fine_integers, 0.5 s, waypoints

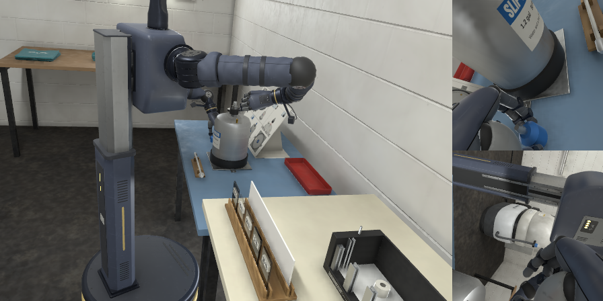R 400 -106 1043, 3 86 -50, -100 4 0, 15, tips 15 25 124, 16 68 125, 6 43 75, -10 40 66, -21 39 59. L 480 213 767, 0 0 -100, -9 100 0, 22, tips 17 -26 124, 23 -65 126, 6 -62 125, -10 -43 56, -22 -42 51. Base. Camera -510 -1206 1502, 55 72 -42, 82 -56 10
39976,-10599,104305,-15454,16126,8946,1509,1511,2549,12403,1563,6788,12539,598,4327,7458,-962,4012,6598,-2113,3893,5922,48020,21299,76737,1449,-31365,-15,2208,1665,-2633,12444,2346,-6452,12600,629,-6230,12452,-1001,-4302,5575,-2193,-4190,5054,0,0,0

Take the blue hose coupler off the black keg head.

39974,-10606,104300,-15453,16128,8951,1558,1469,2482,12439,1549,6802,12541,593,4330,7470,-970,4017,6596,-2084,3892,5947,48088,21308,75691,1314,-31371,-18,670,1923,-4735,11800,2128,-5011,12112,616,-5633,12188,-1015,-4268,5577,-2129,-4124,5099,5,2,0
